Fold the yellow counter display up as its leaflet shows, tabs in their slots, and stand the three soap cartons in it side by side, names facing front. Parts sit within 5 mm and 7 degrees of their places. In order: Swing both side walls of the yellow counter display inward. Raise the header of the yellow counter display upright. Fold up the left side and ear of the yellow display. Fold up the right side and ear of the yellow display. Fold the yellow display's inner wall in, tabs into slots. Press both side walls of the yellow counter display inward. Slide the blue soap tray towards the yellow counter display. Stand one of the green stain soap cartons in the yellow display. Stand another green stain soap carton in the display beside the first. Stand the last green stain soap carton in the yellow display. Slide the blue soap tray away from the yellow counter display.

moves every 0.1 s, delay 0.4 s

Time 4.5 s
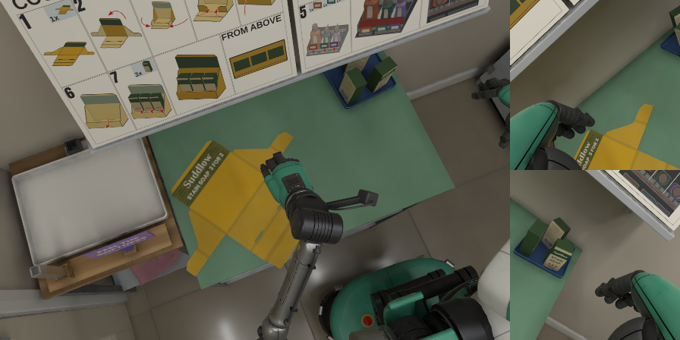C575 R623717334500600500468501595096t515488623i521606624m504606625r487607622l472604602e711700311 L518717297500600500532500405096t515512623i521394624m504394625r487393622l472396602e507723211

hold
R500497499 L500497499
R501491498e498498502 L501491498e500495501
R501484498501500500500e497494502 L501484498501500500500e500489501
R501478497e497488501 L501478498e501483500
R501475497e497484499 L501474497e501480501
R501473499e497481497 L501473498e502477502
R500478500500500500500e499482496 L500478500500500501500e502479500
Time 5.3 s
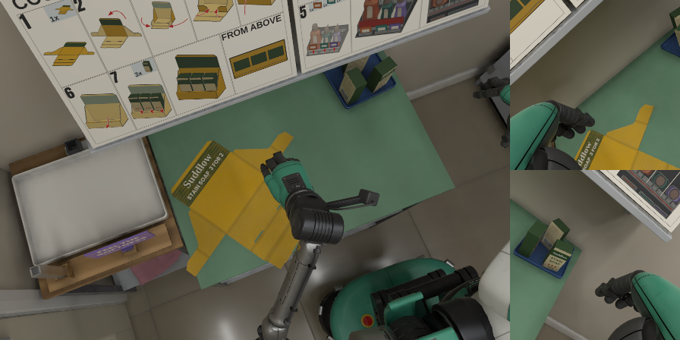C575 R623714334500600500468501595096t515488623i521606624m504606625r487607622l472604602e710700311 L518715297500600500532500405096t515512623i521394624m504394625r487393622l472396602e507722212

R500482501e500483496 L500482501e502482498
R500483500e501483496 L500483500e502482497
R500481500e500481496 L500481500e502480498
R500479499e500479495 L500479499e502478497
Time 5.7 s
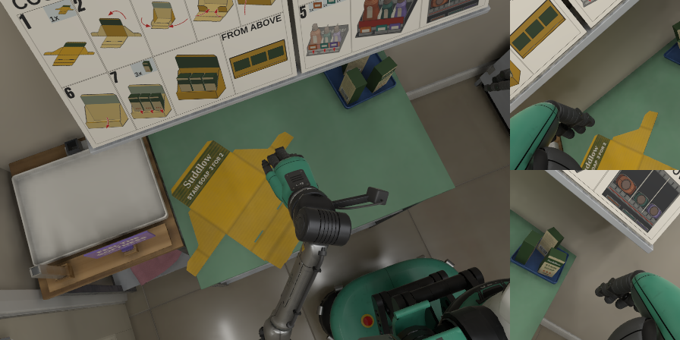C575 R624705333500600501468500595096t515488623i521606624m504606625r487607622l472604602e709693311 L518705296500600501532501405096t515512623i521394624m504394625r487393622l472396602e508714212

R500478500e500478494 L500478500e503477498
R500480500e500481495 L500480500e502480499
R500482501e500483496 L500482501e502482500
R500481501e500481496 L500481501e502481500
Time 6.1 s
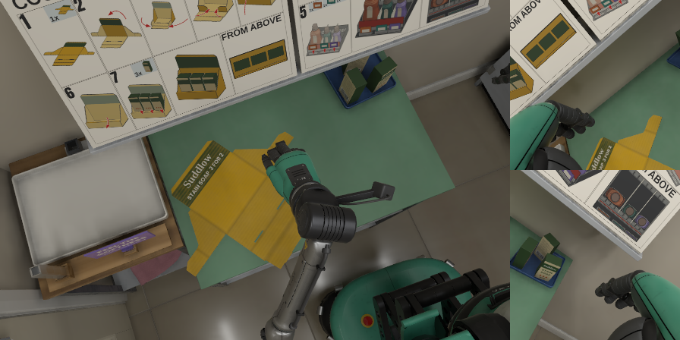C575 R624696333500600501468500595096t515488623i521606624m504606625r487607622l472604602e709686309 L518696296499600501532502405096t515512623i521394624m504394625r487393622l472396602e509706212

R500479501e500479495 L500478500e503479500
R500478500e500479495 L501478500e503478499
R500480500e499480496 L500480500e502480500
R500480501e499480496 L500480501e503481502
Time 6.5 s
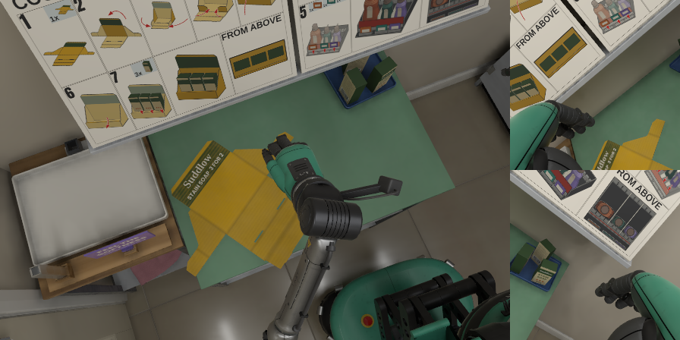C575 R624687333500600501468500595096t515488623i521606624m504606625r487607622l472604602e709678307 L518688296499600501532501405096t515512623i521394624m504394625r487393622l472396602e510697212

R500479502e499479496 L499480502e503481503
R500482501499500500500e500480496 L500482502499500499500e503481501
R500488501e500485497 L500488501e502486501
R500494501e499493500 L500494501e501496504
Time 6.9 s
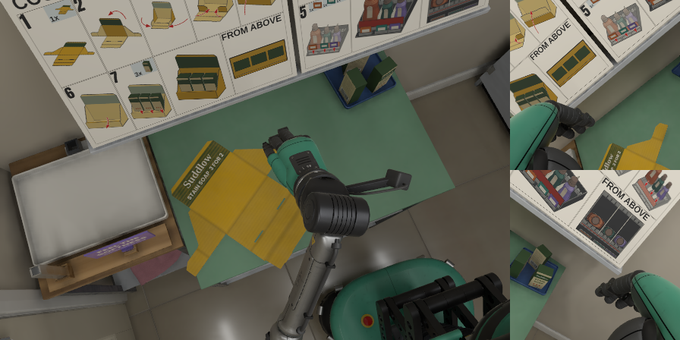C575 R624679333500600500468500595096t515488623i521606624m504606625r487607622l472604602e708669305 L518679296499600501532501405096t515512623i521394624m504394625r487393622l472396602e511689212

Re498501501 Le501505504
R499499501
hold
hold
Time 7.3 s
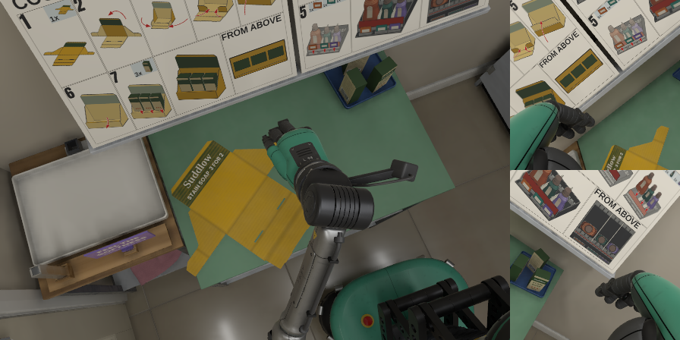C575 R623672334500600500468501595096t515488623i521606624m504606625r487607622l472604602e708661304 L518673297500600500533500405096t515512623i521394624m504394625r487393622l472396602e512681212

hold
B500502500
B501509502
L499500500 B502519504
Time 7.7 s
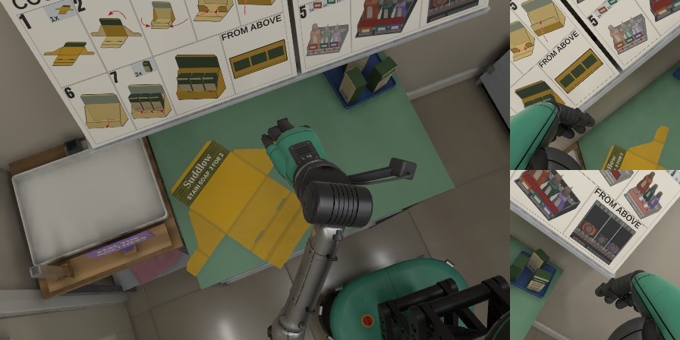C575 R623673334500600500468501595096t515488623i521606624m504606625r487607622l472604602e708662304 L517673297500600500533500405096t515512623i521394624m504394625r487393622l472396602e512683214

B503530506
B503539508
B504547510
B504553511
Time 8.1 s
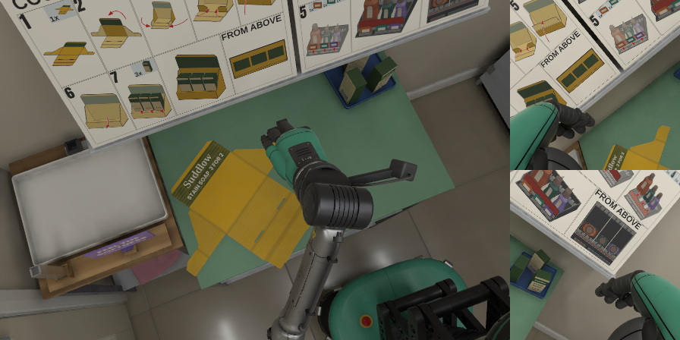C575 R622672334500600500467500595096t515488623i521606624m504606625r487607622l472604602e707662304 L516672296499600500533500406096t515512623i521394624m504394625r487393622l472396602e511682213

B505558511
B505561512
B506562513
B505561513
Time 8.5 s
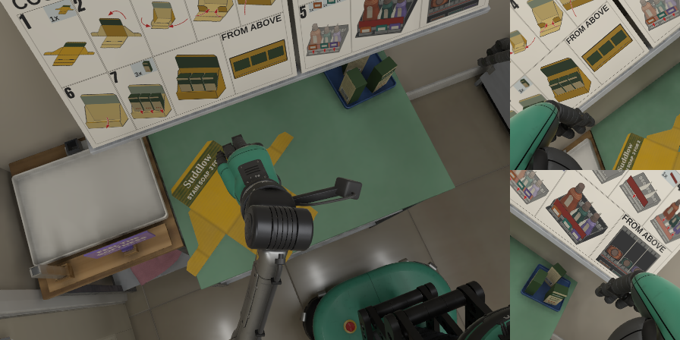C575 R601672329500600500465500594096t515488623i521606624m504606625r487607622l472604602e690662302 L497673289500600500535500406096t515512623i521394624m504394625r487393622l472396602e496682207

B505558512
B504553511
B504546509
B503539508
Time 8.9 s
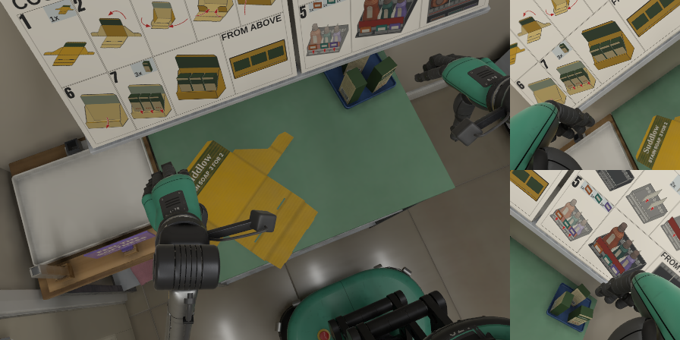C575 R576672323500600500462500593096t515488623i521606624m504606625r487607622l472604602e663662297 L473673279500600500538500408096t515512623i521394624m504394625r487393622l472396602e472682196

B503530506
B502520504
hold
hold
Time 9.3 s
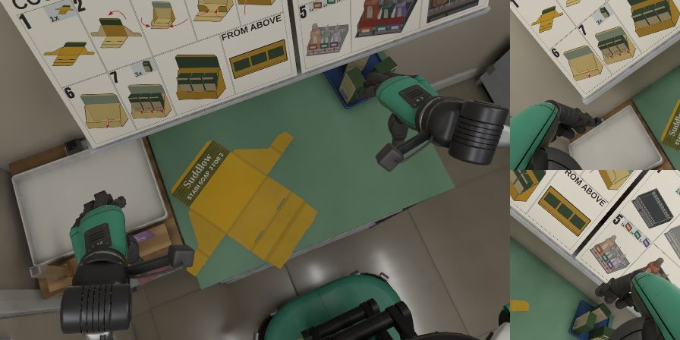C575 R549672314501600500459500591096t515488623i521606624m504606625r487607622l472604602e639661293 L447673267500600500541500409096t515512623i521394624m504394625r487393622l472396602e452682185

hold
hold
hold
hold
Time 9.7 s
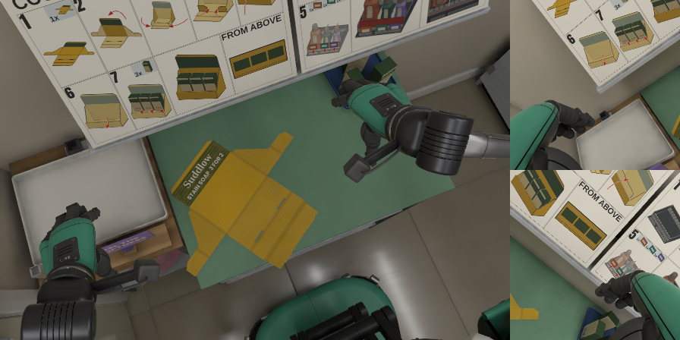C575 R540672312501600500458501591096t515488623i521606624m504606625r487607622l472604602e629661291 L439673264500600500542500409096t515512623i521394624m504394625r487393622l472396602e443682181

hold
R500501499499500501500
R498502497497501503500
R494504495494502506500
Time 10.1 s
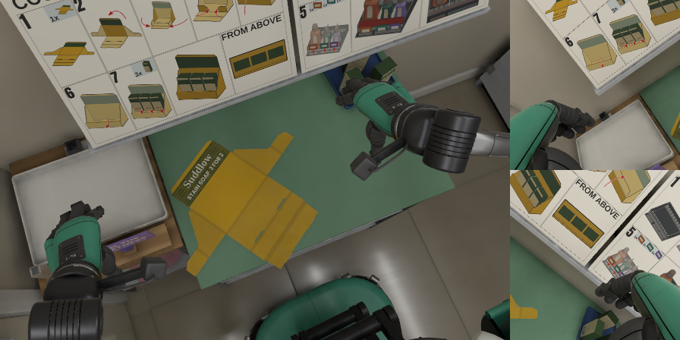C575 R542672312500600500458500591096t515488623i521606624m504606625r487607622l472604602e629661291 L440673264500600500542500409096t515512623i521394624m504394625r487393622l472396602e443682181

R489505492491504508500e500503501
R486507488487505511500e502501500
R484507485484506513500e502504501
R482507483481508514500e502507502
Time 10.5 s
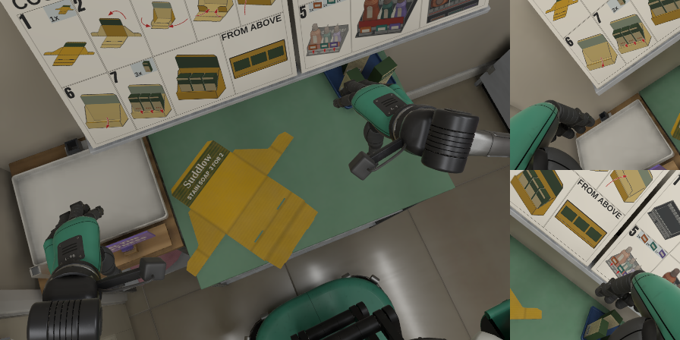C575 R541673311498600497459502591096t515488623i521606624m504606625r487607622l472604602e629662291 L441673264500600500542500409096t515512623i521394624m504394625r487393622l472396602e443682181

R481507480477510515500e501507502
R479505478473512516500e503508502
R478502476469514517500e504509502
R477498475464516517500e503509502
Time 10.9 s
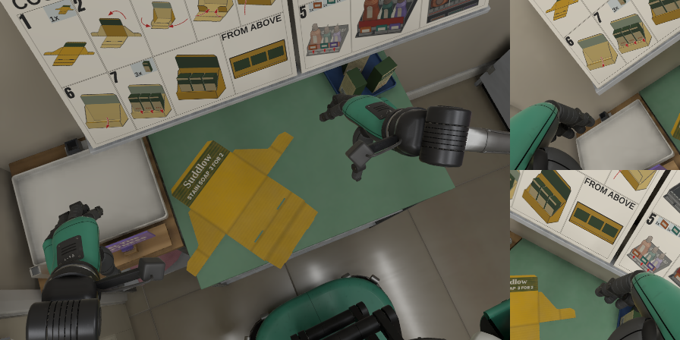C575 R534676305481596478465514593096t515488623i521606624m504606625r487607622l472604602e630663291 L440673264500600500542500409096t515512623i521394624m504394625r487393622l472396602e443682181

R478495475460518515500e502509502
R479491477455520514500e502510502
R480486480451522512500e504511503
R482482484446523509500e505513502
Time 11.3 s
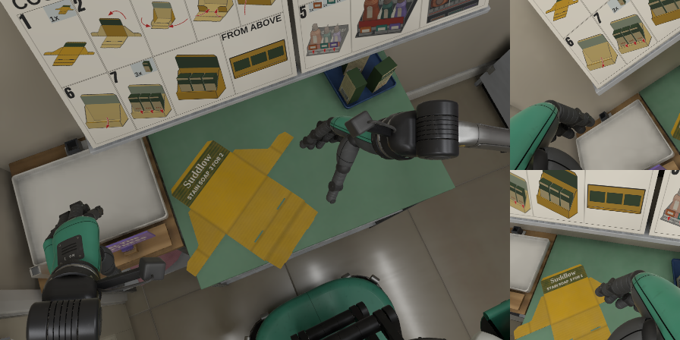C575 R524677294455574450475544587096t515488623i521606624m504606625r487607622l472604602e630666292 L440673264500600500542500409096t515512623i521394624m504394625r487393622l472396602e443682181

R484479489442523506500e503512502
R485478495438523504500e504515502
R485477500432522502500e504516502
R484476505427521502500e505514501
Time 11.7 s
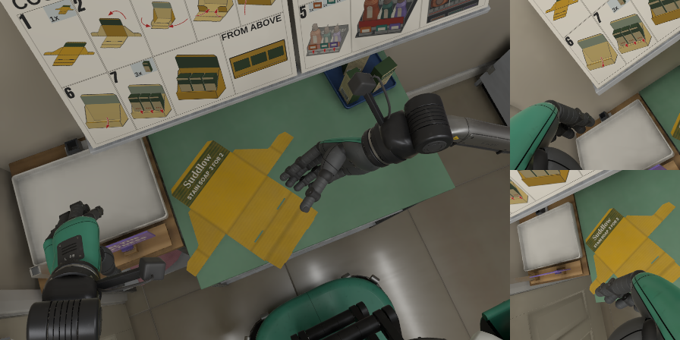C575 R514671285427524435485586549096t515488623i521606624m504606625r487607622l472604602e631670293 L440673264500600500542500409096t515512623i521394624m504394625r487393622l472396602e443682181

R483481511427519503500e504514501
R484488517433518504500e503515501
R486500522439518503500e502515501
R488512526443519500500e504512500
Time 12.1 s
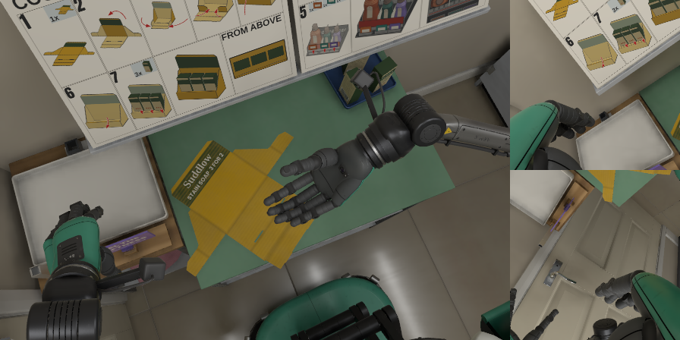C575 R507660284410473467485593465096t515488623i521606624m504606625r487607622l472604602e633676294 L440673264500600500542500409096t515512623i521394624m504394625r487393622l472396602e443682181

R491525530445520498500e502511500
R495539531446521495500
R500552531446522492500
R506561529446523490500
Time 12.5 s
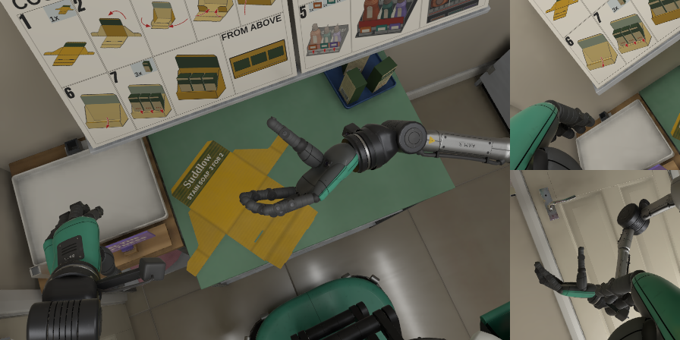C575 R500656294409466525465529411096t515488623i521606624m504606625r487607622l472604602e634681294 L440673264500600500542500409096t515512623i521394624m504394625r487393622l472396602e443683181

R512568526444524488500e504510499
R518572520444524487500e504510499
R523572513446524487500e504508499
R527568506449524488500e505507498
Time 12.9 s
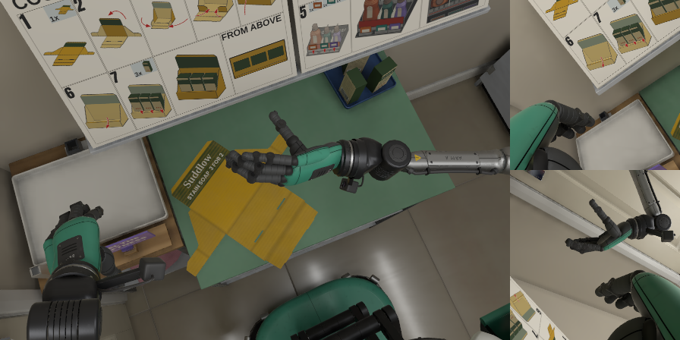C575 R499671306420503560442474423096t515488623i521606624m504606625r487607622l472604602e635685294 L440673264500600500542500409096t515512623i521394624m504394625r487393622l472396602e443682181

R528561498453523488500e505506498
R528554491458521488500e505505498
R527548486463519488500
R526540484468518488500
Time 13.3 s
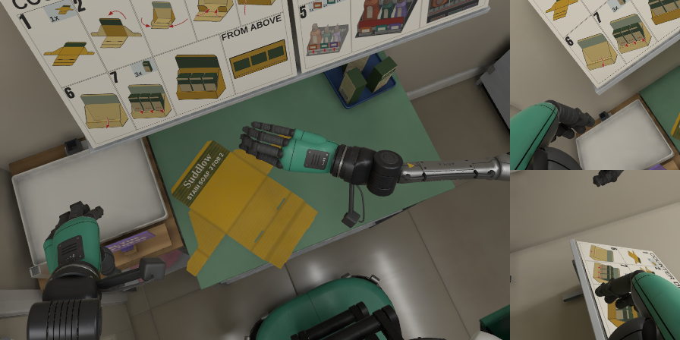C575 R508706315451570552415448490096t515488623i521606624m504606625r487607622l472604602e637689294 L440673264500600500542500409096t515512623i521394624m504394625r487393622l472396602e443683181

R524534483472515488500
R521527483477513489500
R518520485482510491500
R514514487486508493500
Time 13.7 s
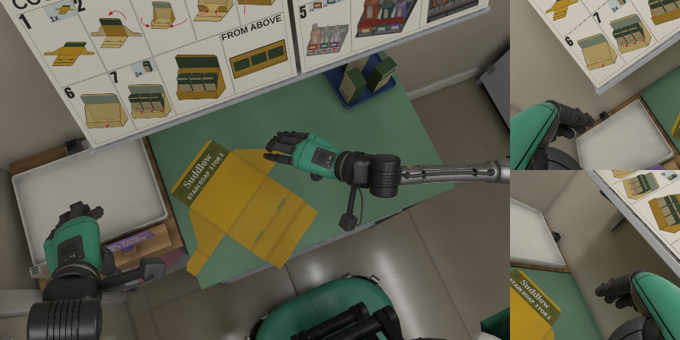C575 R520729310476596513413472541096t515488623i521606624m504606625r487607622l472604602e639692293 L440673264500600500542500409096t515512623i521394624m504394625r487393622l472396602e443682181

R510510490490506494500
R506506494494503496500
hold
hold
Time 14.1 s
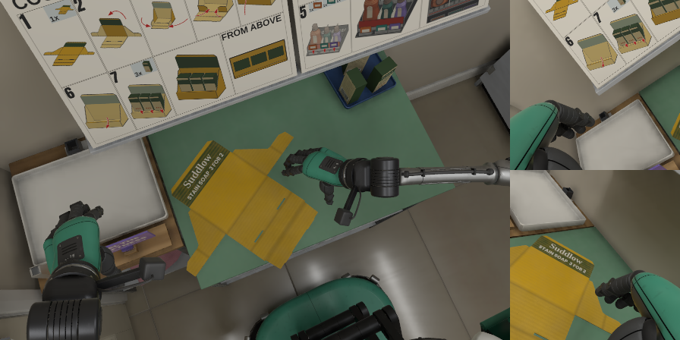C575 R529740302490598486420500560096t515488623i521606624m504606625r487607622l472604602e640694292 L440673264500600500542500409096t515512623i521394624m504394625r487393622l472396602e443682181

R500499500500500500500
hold
R499500500t500502501i500498501m500498500r500498500l500499501 L501502500t500498501i500502501m500502500r500502500l500501501
R496505504t500507501i500493501m500492500r500492500l500495503 L509517502500499499500t500493501i500507501m500508500r500508500l500505503
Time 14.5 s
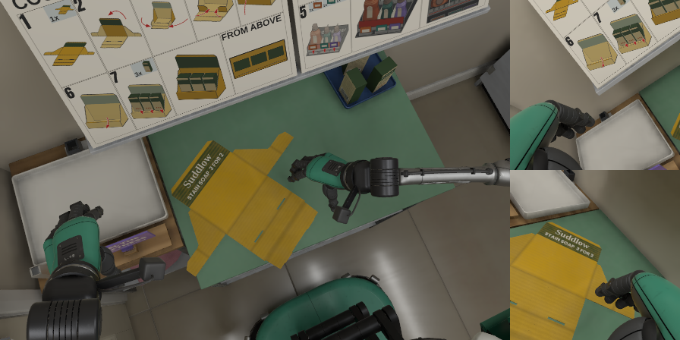C575 R532742299493597479423509563096t515488623i521606624m504606625r487607622l472604602e640694292 L440673264500600500542500409096t515512623i521394624m504394625r487393622l472396602e443682181

R491510509t500511501i500489501m500488500r500488500l500492504 L517535504500497497500t500493501i500508501m500501500r500506500l500504502
R488513512t500512501i500487500m500488500r500488500l500492504 L522546505500496497500t500488503i500506502m500505501r500507500l500506503
R487513513t500512500i500489500m500488500r500488500l501492504e486503504 L523547505501497497500t500498500i500501500m500502500r500501500l500501500
R488514513t500512500i500488500m500488500r500488500l501493503e487502503 L524547505501497496500t500497500i500503500m500504500r500505500l500502501
R488514513t500504500i500498500m500499500r500494500l501492502 L524547505501497496500t500501499i500500499m500504500
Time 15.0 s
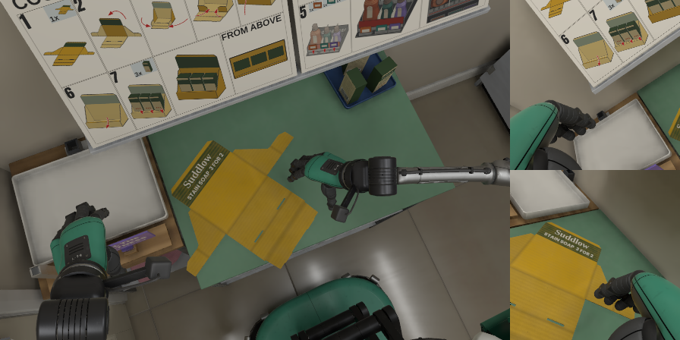C575 R531743300493597478423509563094t515492624i521600625m504602625r488602622l472602604e639695292 L443677265501600500543500410093t515508624i521400625m504398625r488398622l472398604e443683180

R488513512t501517500i500491500m500496500r500495500l500493501 L524547505500496496500t500499499i500501498m500504500
R488514512t500503500i500497500m500496500l500497500 L523548504500496496500t500491501i500495499m500503500r499500500l500499500
R488513512t500510500i500494500m500495500l499498500 L523547505500497496500t501473500i500507501m500507500r499500500
R487513512t499496500i500501500m500497500 L523547505501497497500t500501500i500497499m500501500r500501500
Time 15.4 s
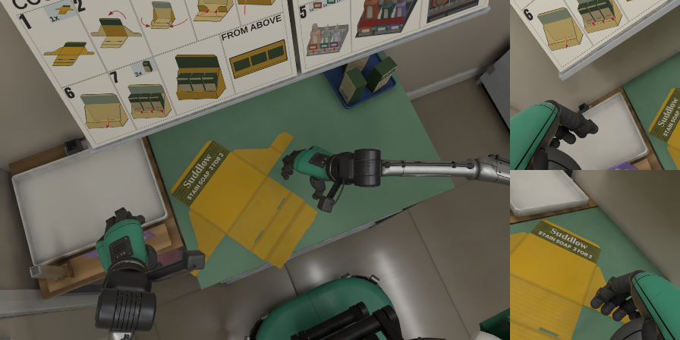C575 R525749306494597478423509563063t515507624i521585625m504586625r488586622l473591609e634696294 L452697267505600501547499412082t515502625i521407628m504401626r488403622l473405607e443688172

R488513513l500499500 L524547505501497497500r501501500
R488514513 L524547505501496497500i500495498
R488514512 L523547505500496497500i500500499
R488513512 L523547505500497497500t500499500i500500499m500501500e501513509
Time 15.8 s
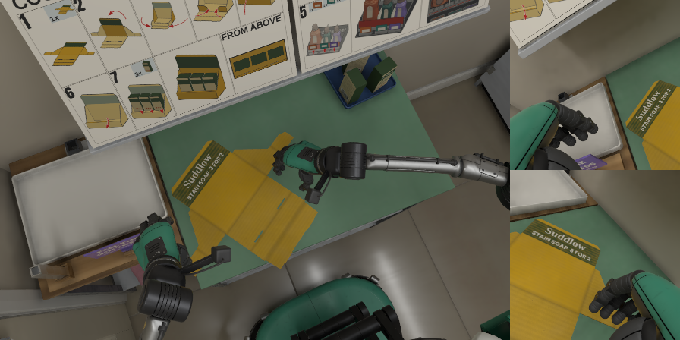C575 R521754310494597478423509563053t516515625i521581626m504583625r488583622l473586609e628699294 L461714269510600502551497414072t515492626i521404627m504406626r487405622l472404607e444691169

R488513512 L521548504501497496500t500483500i500506501m500505499
R488515511500501500500 L519548504501496497500t500501500i500501500m500500499l500499500
R490517509 L514551502500496497500m500499500l500501500
R492518508 L508552501500497497500t500510499
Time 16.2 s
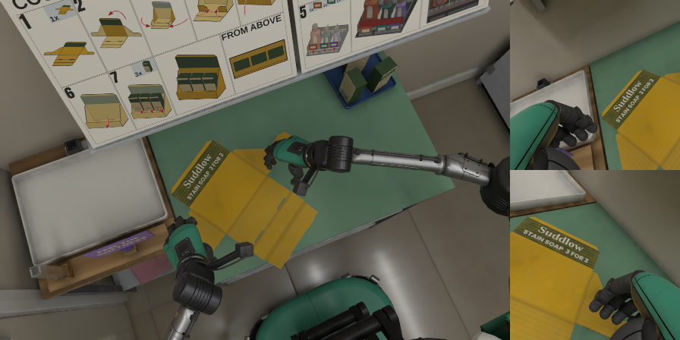C575 R515761316494597478423509563055t515512625i521582626m504582625r488583622l473585609e621702294 L472736272514599503556495417080t515500625i521404626m504406626r488405622l472404606e444697171

R496520505 L503553500501497497500
R498520502 L501550500501497497500
R500513501 L501533499501497498500
L500513499
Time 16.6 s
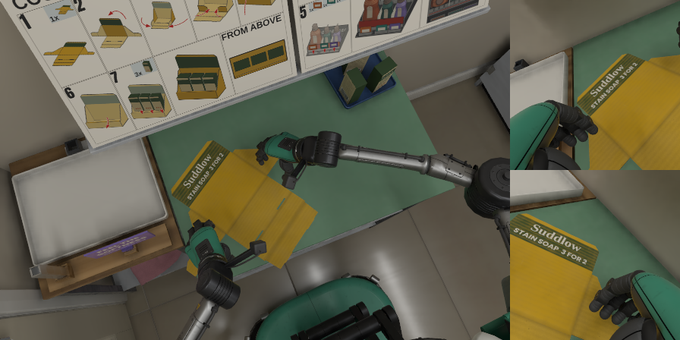C575 R510767320494597478423509564055t515512625i521582626m504582625r488583622l473585609e615705294 L479757274519598504559492420077t515499625i521406626m504406625r488405622l473405607e445704175

hold
hold
hold
R500500500 L500500500
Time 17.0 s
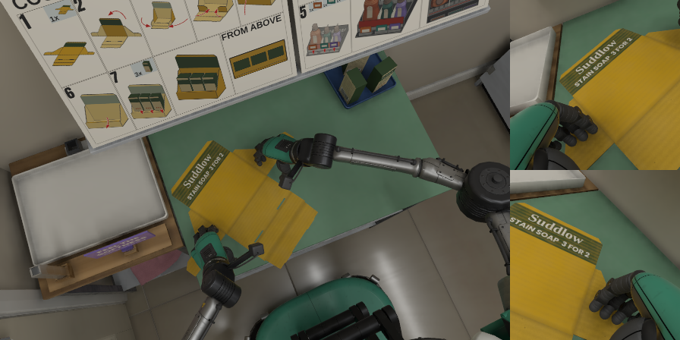C575 R510774321494597478423509564055t515512625i521582626m504582625r488583622l473585609e612708293 L479774274522597506562491422080t515501624i521406626m504406625r488406622l473408608e447710175

R500502500 L500501500
R499507499501500500500e498500500 L498503501
R499513499e497502500 L498507502500501500500
R499517500 L499513501
R500516500 L499515500e501502503
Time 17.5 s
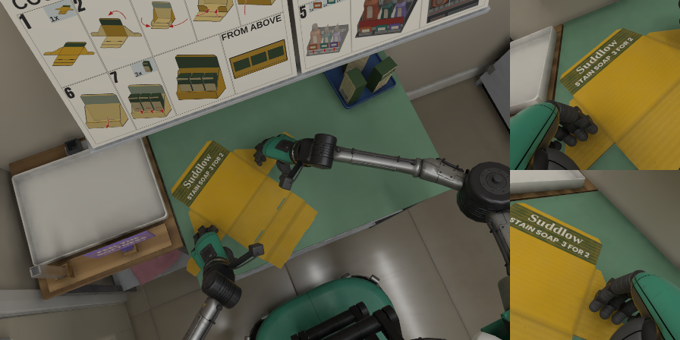C575 R510774321493597478423509564055t515512625i521582626m504582625r488583622l473585609e612708293 L479774274522597506562491422080t515501624i521406626m504406625r488406622l473408608e447710175

hold
R501504499
Lm499498501r499499500
Rm500501501 Lr499499500
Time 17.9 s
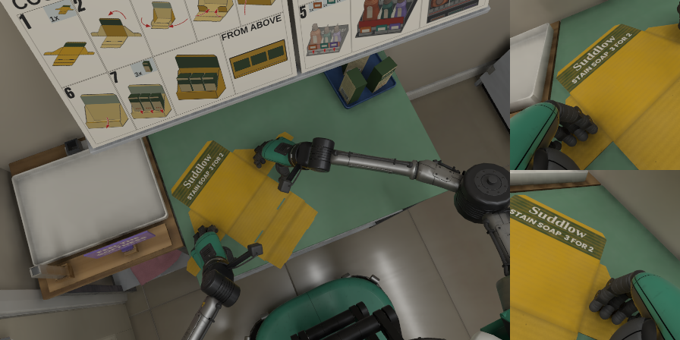C575 R509779321493598479423509564055t515512625i521582626m504582625r488583622l473585609e611709292 L479778274522597506561491422079t515501624i521406626m504406625r488406622l473408608e447712175

R504504499499501499500 L501504500498501499500m499497501
R510504499499503500500 L503505503498503499500
R518504498499506500500 L506505505499506499500
R524504498499509499500 L509505507499509499500m500496501r500499500
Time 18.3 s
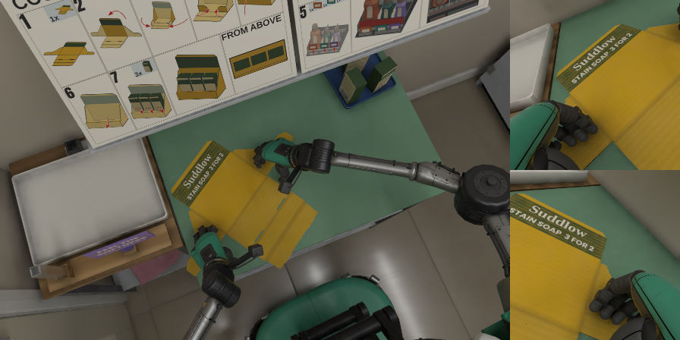C575 R509780321493598480423507564055t515512625i521582626m504582625r488583621l473585609e611710292 L478778274521598507561493421079t515501624i521406626m504407625r488406621l473408608e447711175

R527504497498511499500 L511504509499511498500m501496501
R530504497498512499500m499499501 L513504511499512498500
R532504496499512499500 L514504512499512498500
R533505495499513499500m498498500 L516504513499513499500r500501500
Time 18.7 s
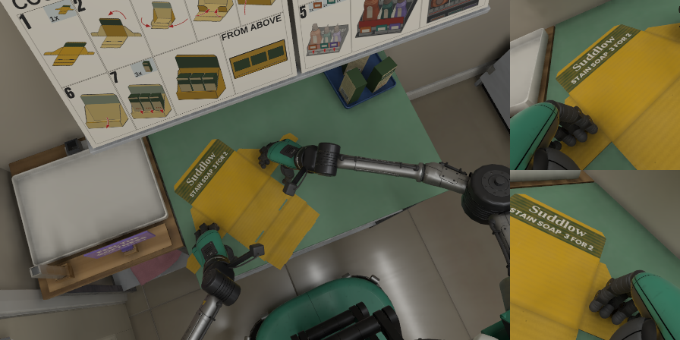C575 R512780321491598480426506567056t515512625i521582626m505583625r488583622l473585609e615710292 L479778275521598506558493419079t515501624i521406626m503407625r487405621l473408608e448712176

R534505493498514499500 L516504514499514499500m502496501
R535505493498514499500e528498495 L517504515498514499500
R534504493498513499500 L517504515498514498500
R532504493498513499500 L518504514499514498500
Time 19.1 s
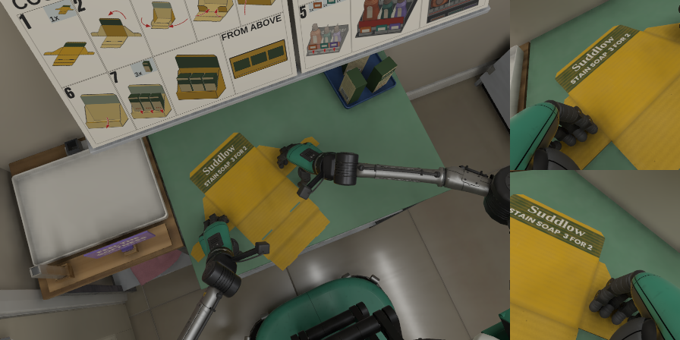C575 R525779319487598483439506579056t515512625i521582626m505584626r488583622l473585609e626710292 L484778280522598503543493410079t515501624i521406626m503406625r487404621l473408608e448713180

R530504492498512499500 L517504513499513499500
R527505492498511499500 L516504512499511499500
R524505493498510499500m500499501 L514504510499510499500
R520505494498509499500 L513504509499509499500m501497502
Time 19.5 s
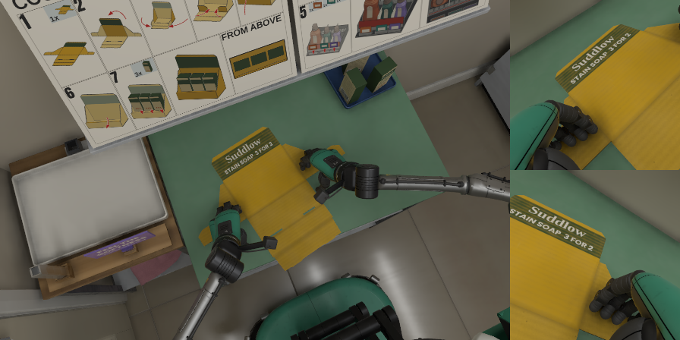C575 R538779317484598485455506589056t515512625i521582626m504583625r488583622l473585609e638710289 L490778286522598498525492404080t515501624i521406626m504406625r487405621l473408608e449715186

R516505496498507499500 L510504507498507499500m500497502
L506504504
Lm500496501
hold
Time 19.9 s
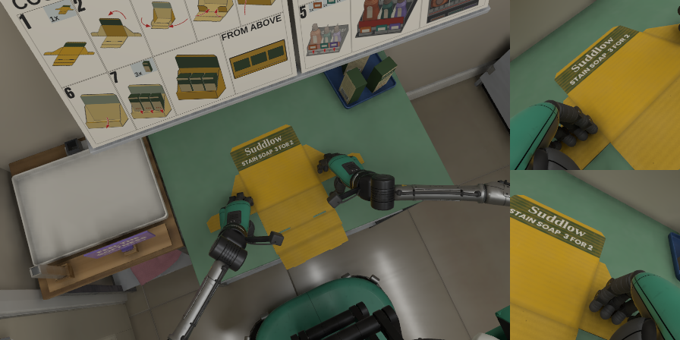C575 R547779314482597487468506595056t515512625i521582626m504582625r488583622l473585609e646710286 L496778291521598495511493401080t515501624i521406626m504405625r487405621l473408608e451717192

Rr499500500
R499498503498500498500 L503498499499500500500m500495500
R492484509497500497500 L506484497e497492500
R481475520497499497500 L513475495501499500500m500498499e496491498
R470480530496497496500m500501500r501500500 L524481490504497500500m500503499e498497496
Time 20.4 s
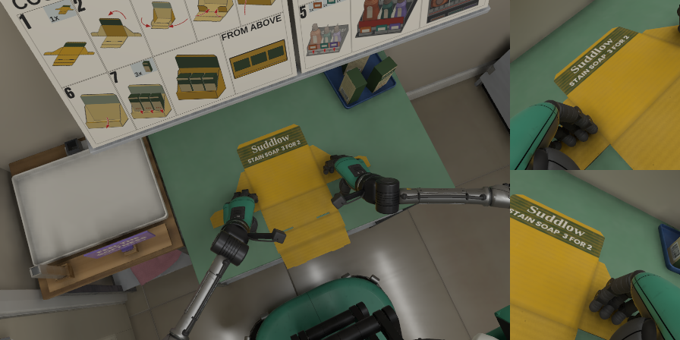C575 R550779313481597488472507596055t515512625i521582626m504582625r488583622l473585609e649710285 L498778292521598494507493401079t515501624i521406626m504406626r487405621l473408608e452717195

R464491536496496495500 L534494484507496501500
R461496539496496494500 L538499483508496501500m500503500
R461497539497496494500e442495511 L539500483508496501500
R461497540497496494500 L539501483508495501500
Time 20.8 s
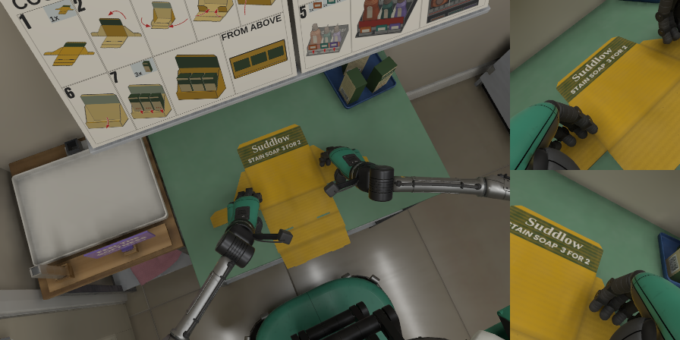C575 R545773319485598485472511595055t515512625i521582626m503581626r487583622l473585609e645708287 L502771291521598496508494400081t515501624i521406626m504402626r487405621l473408608e451715195

R464498538497496495500 L537503484508495501500
R469501532498497495500 L531505487507496500500
R473504527499498496500 L527507489505497500500
R482504518499499497500 L517505492
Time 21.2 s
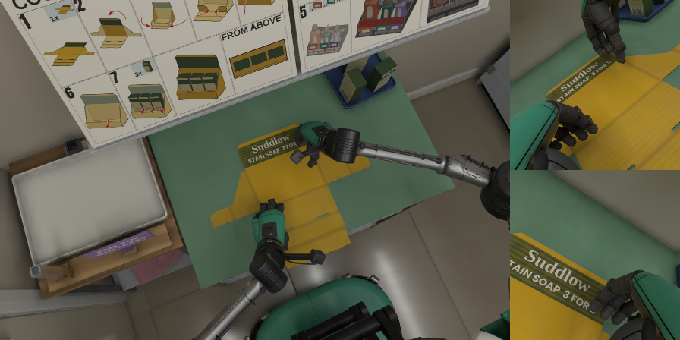C575 R530772334495597478467519592056t515512625i521582626m504582626r488583622l473585609e624707293 L517771284519598508514506401080t515501624i521406626m504406625r487406621l473408608e453720193

L507502496501500501500
L501501499
L501501500500500500500
hold
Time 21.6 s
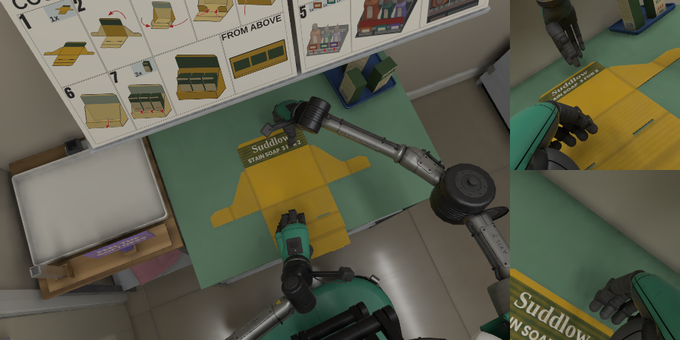C575 R517773347502596473464526590056t515512625i521582626m504582626r488583622l473585609e598705291 L529773280518597518520515403080t515501624i521406626m504406625r487406621l473408608e458728193

R500501500 L500500500501500500500
R500509501501500500500 L500501500505500501500
R501519502 L501504499509500502500
R501518502 L502508497513499502500
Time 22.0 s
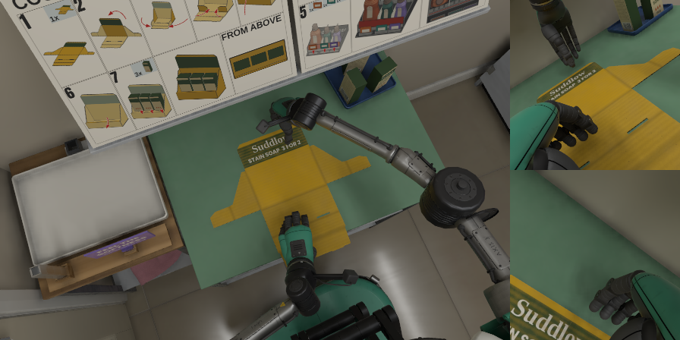C575 R517773348503596473464526590056t515512625i521582626m504582626r488583622l473585609e592705289 L530773279517597519520515403080t515501624i521406626m504406625r487406621l473408608e459730193

L502512495515499503500e504509483
L502513495512500502500
L501510497507501501500
L501507499
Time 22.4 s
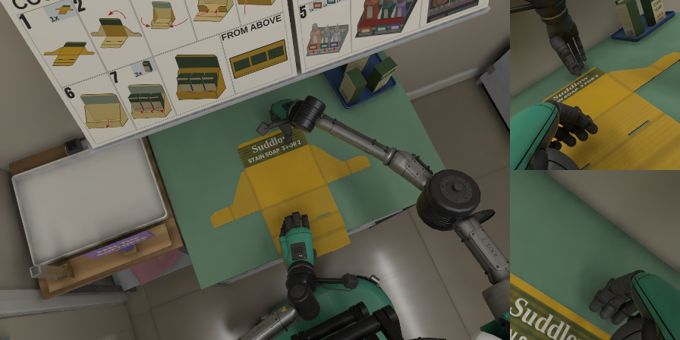C575 R517778348503596474464526590056t515512625i521582626m504582626r488583622l473585609e591707289 L530774280516595527520524405080t515501624i521406626m504406625r487406621l473408608e459731191

hold
hold
hold
R502500495
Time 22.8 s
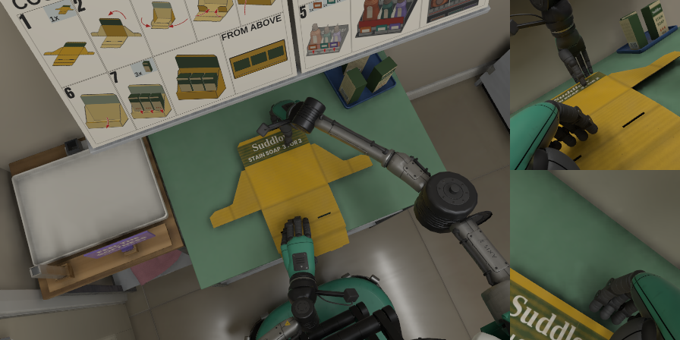C575 R517778349503597474464525590056t515512625i521582626m504582626r488583622l473585609e590707288 L531778278514590540519538409079t515501624i521406626m504406625r487406621l473408608e461733185

R504500491
R505500490 Lt499500500
R504500491
R502500494 L499502503493499499500
